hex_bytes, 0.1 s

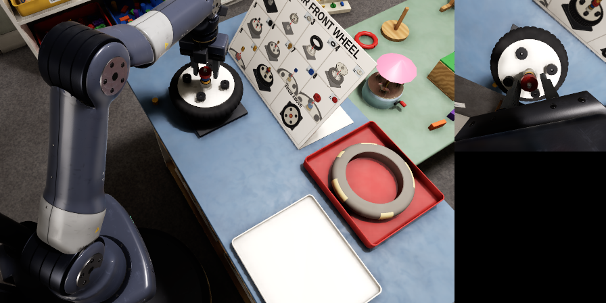R -54 707 621, 0 100 0, 98 0 -21, 43. Base. Camera 843, 0 88 47, 100 0 0

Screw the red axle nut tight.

7FB7FB8027F98027A0914800800800
